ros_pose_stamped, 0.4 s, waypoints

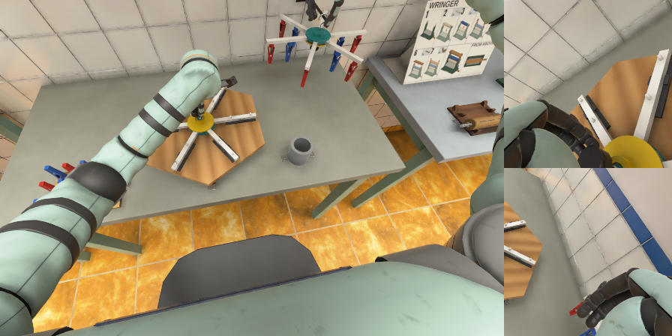R 580 -267 352, 0 0 -100, 82 57 0, 26, tips 13 20 105, 18 59 105, 3 59 105. L 564 56 142, 0 1 -100, -86 -52 0, 23, tips 13 -22 104, 17 -57 105, 3 -59 105. Base. Camera 108 -16 587, 46 -10 -88, -19 -98 2
right_pose: {position: {x: 0.5804, y: -0.2665, z: 0.3515}, orientation: {x: -0.465, y: -0.885, z: -0.001, w: 0.002}}
right_gripper: {position: 0.0261}
right_thumb: {thumb_x: 0.0127, thumb_y: 0.0200, thumb_z: 0.1047}
right_index: {index_x: 0.0177, index_y: 0.0587, index_z: 0.1050}
right_middle: {middle_x: 0.0031, middle_y: 0.0587, middle_z: 0.1055}
left_pose: {position: {x: 0.5635, y: 0.0556, z: 0.1416}, orientation: {x: -0.871, y: 0.492, z: 0.004, w: 0.004}}
left_gripper: {position: 0.0232}
left_thumb: {thumb_x: 0.0133, thumb_y: -0.0223, thumb_z: 0.1039}
left_index: {index_x: 0.0175, index_y: -0.0574, index_z: 0.1051}
left_middle: {middle_x: 0.0029, middle_y: -0.0587, middle_z: 0.1051}
base: {forward: 0.0000, left: 0.0000, turn_left: 0.000}

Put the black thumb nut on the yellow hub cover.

right_pose: {position: {x: 0.5804, y: -0.2658, z: 0.3517}, orientation: {x: -0.465, y: -0.885, z: -0.001, w: 0.002}}
right_gripper: {position: 0.0259}
right_thumb: {thumb_x: 0.0129, thumb_y: 0.0204, thumb_z: 0.1047}
right_index: {index_x: 0.0177, index_y: 0.0588, index_z: 0.1050}
right_middle: {middle_x: 0.0032, middle_y: 0.0588, middle_z: 0.1055}
left_pose: {position: {x: 0.5653, y: 0.0451, z: 0.1389}, orientation: {x: -0.868, y: 0.497, z: 0.000, w: 0.001}}
left_gripper: {position: 0.0087}
left_thumb: {thumb_x: 0.0123, thumb_y: -0.0283, thumb_z: 0.1029}
left_index: {index_x: 0.0175, index_y: -0.0534, index_z: 0.1041}
left_middle: {middle_x: 0.0039, middle_y: -0.0557, middle_z: 0.1041}
